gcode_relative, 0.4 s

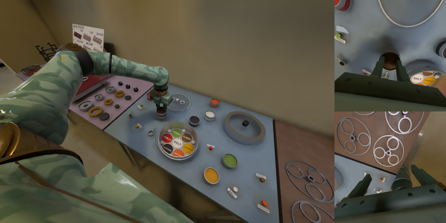R 339 -400 178, -1 0 -100, -82 -58 1, 110. L 501 293 87, 0 1 -100, 0 -100 -1, 32. Base. Camera 128 40 553, 59 34 -73, 50 -87 0

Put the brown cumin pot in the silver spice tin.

T2 G91 G1 X-15.3 Y-65.7 Z34.9 A0.0 B0.0 C0.0 S34.7
